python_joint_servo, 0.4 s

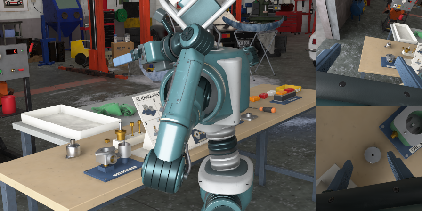R joints 85 119 -107 72 -86 53 12, 114 -796 121, 14 -28 -95, -85 -52 3, 70. L joints 9 66 93 143 -50 99 28, 188 294 512, 84 -46 -29, -49 -87 -7, 110. Torso joints 487. Base. Camera -119 1342 659, 22 -94 -24, -97 -22 -2
right.servo_j([1.483, 2.078, -1.875, 1.252, -1.505, 0.918, 0.208])
right.gripper.move(0.070)
left.servo_j([0.161, 1.160, 1.621, 2.502, -0.869, 1.734, 0.484])
left.gripper.move(0.110)
torso.move(0.487)
base.move(0.000, 0.000, 0.000)

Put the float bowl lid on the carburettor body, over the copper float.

right.servo_j([1.658, 2.000, -2.192, 1.106, -1.399, 0.771, 0.122])
left.servo_j([0.164, 1.154, 1.620, 2.506, -0.869, 1.737, 0.484])
torso.move(0.488)
